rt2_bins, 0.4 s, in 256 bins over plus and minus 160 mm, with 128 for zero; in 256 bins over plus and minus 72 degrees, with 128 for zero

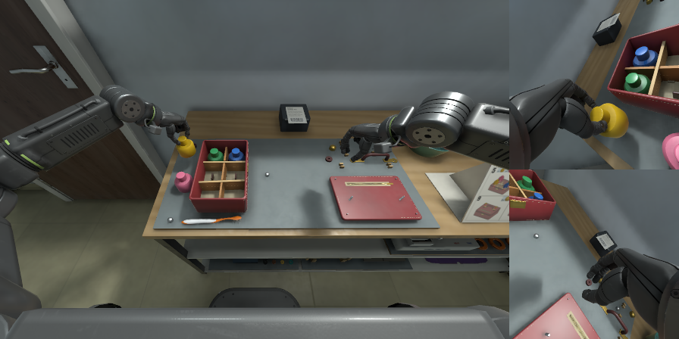R 468 -260 944, 0 0 -100, 94 34 0, 19, tips 12 24 105, 20 55 106, 6 55 106, -9 34 55, -18 33 50. L 583 240 894, 0 0 -100, -82 57 0, 13, tips 14 -21 104, 14 -55 105, 5 -38 53, -8 -34 48, -18 -34 44. Base. Head 0 52. Camera 129 0 1311, 61 0 -79, 0 -100 0

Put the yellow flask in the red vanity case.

0 128 128 128 128 128 128 194 128 128 128 128 128 128 128 128 128 128 128 128 128 128 128 120 141 166 128 128 113 255 128 128 128 128 128 128 128 128 128 128 128 128 128 127 127 128 128 128 128 128
